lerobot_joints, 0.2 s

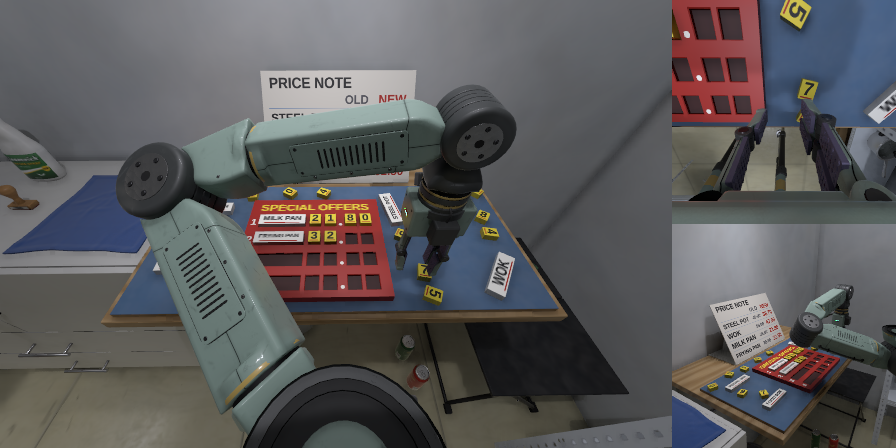R joints -48 105 61 131 60 101 -95, 512 -116 94, 1 0 -100, 9 -100 0, 42. Torso joints 579. Base. Head 4 46. Camera 236 6 460, 69 5 -72, 8 -100 0
{"j1.pos": -47.7, "j2.pos": 104.7, "j3.pos": 61.1, "j4.pos": 131.3, "j5.pos": 60.1, "j6.pos": 100.7, "j7.pos": -95.2, "grip.pos": 35, "t1.pos": 579.5, "forward.pos": 0.0, "left.pos": 0.0, "turn_left.pos": 0.0, "pan.pos": 4.3, "tilt.pos": 45.8}

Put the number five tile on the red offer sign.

{"j1.pos": -41.2, "j2.pos": 104.5, "j3.pos": 62.2, "j4.pos": 132.3, "j5.pos": 60.4, "j6.pos": 99.3, "j7.pos": -83.3, "grip.pos": 35, "t1.pos": 579.8, "forward.pos": 0.0, "left.pos": 0.0, "turn_left.pos": 0.0, "pan.pos": 4.3, "tilt.pos": 45.8}
